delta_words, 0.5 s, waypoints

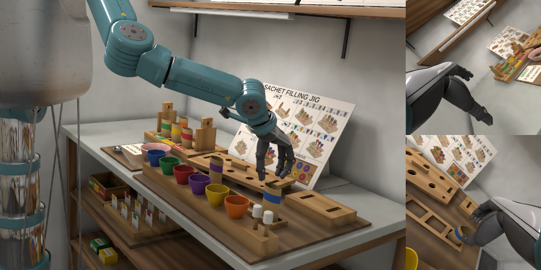R 193 361 1025, 0 100 1, 83 0 56, 42, tips 15 19 125, 21 75 126, 4 75 125. L -472 263 1690, 50 86 14, -83 51 -23, 96, tips 15 12 123, 21 -106 124, 4 -106 125. Base. Camera 495, 2 26 97, 100 -7 0

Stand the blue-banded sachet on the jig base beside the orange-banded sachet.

R right 6 down 8 near 10 tipnear 1 open 1t500500500i500500500m500500500 L up 1 tipaway 0 B500500500
